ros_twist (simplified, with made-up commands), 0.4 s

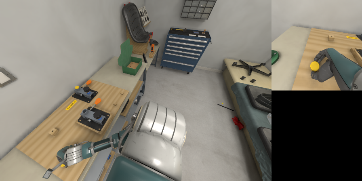R 503 54 41, 11 45 -89, 97 -25 -1, 38, tips 15 19 124, 24 73 126, 6 72 125, -10 40 66, -22 39 60. Base. Head -68 49. Camera 81 -75 750, 24 -61 -75, -93 -37 0

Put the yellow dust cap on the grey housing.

twist: {linear: {x: 0.000, y: 0.000, z: 0.000}, angular: {x: 0.00, y: 0.00, z: 0.00}}
gripper: {position: 0.030}
thumb: {thumb_x: 0.000, thumb_y: 0.000, thumb_z: 0.000}
index: {index_x: 0.000, index_y: -0.005, index_z: 0.000}
middle: {middle_x: 0.000, middle_y: -0.016, middle_z: 0.000}
ring: {ring_x: 0.000, ring_y: 0.000, ring_z: 0.000}
little: {little_x: 0.000, little_y: 0.000, little_z: 0.000}
cmd_vel: {linear: {x: 0.000, y: 0.000}, angular: {z: 0.000}}
head: {pan: 0.00, tilt: 0.00}
